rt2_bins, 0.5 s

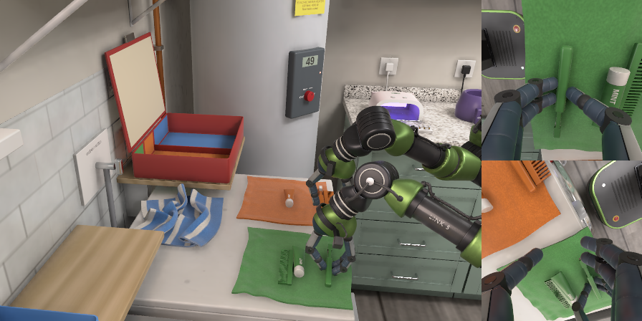R 452 -132 90, 5 -2 -100, -90 42 -6, 49, tips 0 -33 145, 12 32 146, -12 32 147. L 454 17 22, 0 0 -100, 100 -7 0, 10, tips 0 14 144, 12 -13 146, -12 -13 146. Base. Camera 561 791 628, 11 -90 -42, -99 -13 1

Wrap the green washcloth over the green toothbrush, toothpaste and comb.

0 128 128 128 128 128 128 157 128 128 128 128 128 128 128 128 128 129 128 138 128 128 128 255 128 128 128 128 128 128 128 129 128 128 128 128
